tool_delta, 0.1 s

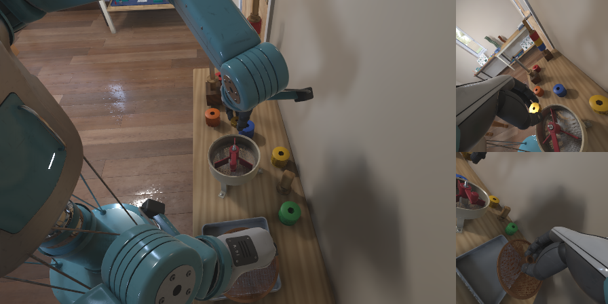R 23 433 86, -1 100 0, 95 1 33, 13, tips 15 33 124, 24 61 125, 7 61 124. L 18 392 364, 1 100 0, 29 0 -96, 19, tips 15 -31 124, 24 -65 125, 5 -65 125. Base. Camera 586, -1 81 58, 100 1 0

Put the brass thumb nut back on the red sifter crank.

R500500500500500500487t499512496i498492498m500493497 L489517517500500481485t500484495i499508497m500508497 B500500500
